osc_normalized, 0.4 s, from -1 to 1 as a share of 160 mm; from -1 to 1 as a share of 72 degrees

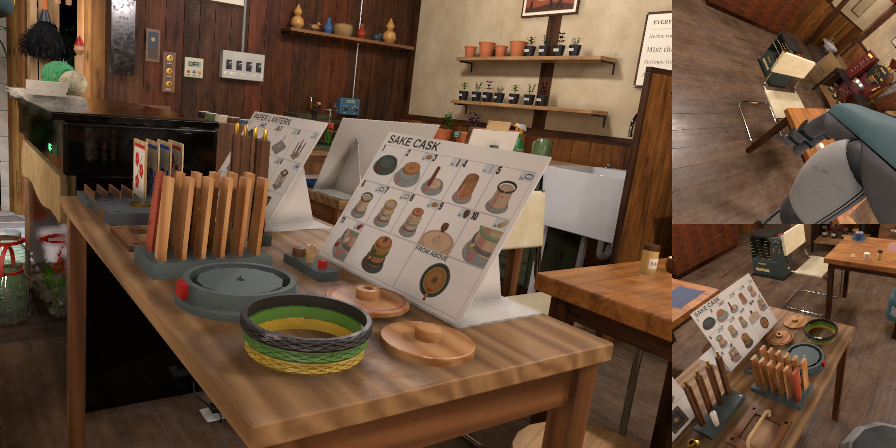R 583 -335 524, 0 0 -100, 83 -56 0, 96, tips 15 -11 123, 21 104 125, 4 105 125. Base. Camera 372 -733 323, 24 95 -20, 97 -22 9

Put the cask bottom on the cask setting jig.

[0.097, 0.388, -0.346, -0.011, -0.006, 0.089, -0.33, 0.001, 0.072, 0.001, -0.001, -0.067, 0.002, 0.000, -0.072, 0.000, 0.000, 0.000, 0.000]
